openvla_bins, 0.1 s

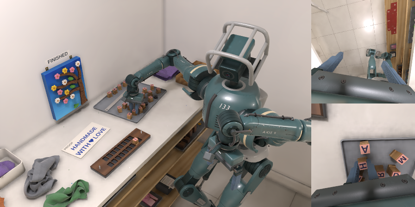R -126 43 1806, 1 81 59, -95 -16 25, 21. L 213 224 984, 1 81 59, -48 -51 71, 110. Base. Camera 1927, -1 -81 -59

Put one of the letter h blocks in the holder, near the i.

128 126 126 128 128 128 30 128 128 128 128 128 128 255 128 128 128
